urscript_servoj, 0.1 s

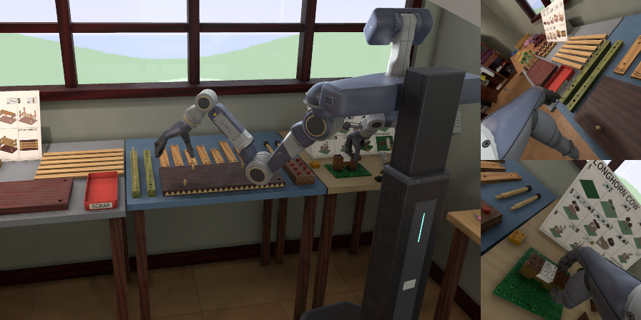R joints 57 66 -104 126 26 -88 81, 412 -170 67, 0 -1 -100, 98 -18 0, 41, tips 15 19 124, 23 75 125, 6 75 125, -10 41 60, -22 40 54. L joints 34 48 16 90 -19 -99 3, 433 580 167, 0 0 -100, -50 -87 0, 96, tips 15 12 123, 21 -106 124, 4 -106 125, -13 -107 122, -28 -104 102. Torso joints 523. Base. Camera -1062 970 804, 85 -36 -39, -38 -92 3
servoj([0.9911, 1.1565, -1.8105, 2.1979, 0.4547, -1.5343, 1.4155]) # right
rq_move(147) # right
set_thumb([0.015, 0.019, 0.124]) # right
set_index([0.023, 0.075, 0.125]) # right
set_middle([0.006, 0.075, 0.125]) # right
set_ring([-0.010, 0.041, 0.060]) # right
set_little([-0.022, 0.040, 0.054]) # right
servoj([0.5915, 0.8367, 0.2731, 1.5672, -0.3234, -1.7207, 0.0466]) # left
rq_move(0) # left
set_thumb([0.015, 0.012, 0.123]) # left
set_index([0.021, -0.106, 0.124]) # left
set_middle([0.004, -0.106, 0.125]) # left
set_ring([-0.013, -0.107, 0.122]) # left
set_little([-0.028, -0.104, 0.102]) # left
set_torso([0.523])
set_base([0.000, 0.000, 0.0000])

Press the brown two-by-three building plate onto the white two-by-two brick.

servoj([0.9813, 1.1759, -1.7683, 2.2129, 0.4938, -1.5601, 1.4077]) # right
set_thumb([0.015, 0.018, 0.124]) # right
set_middle([0.006, 0.074, 0.125]) # right
set_ring([-0.010, 0.041, 0.061]) # right
set_little([-0.021, 0.039, 0.057]) # right
servoj([0.5912, 0.8342, 0.2735, 1.5672, -0.3229, -1.7184, 0.0471]) # left
set_base([0.000, 0.000, -0.0001])
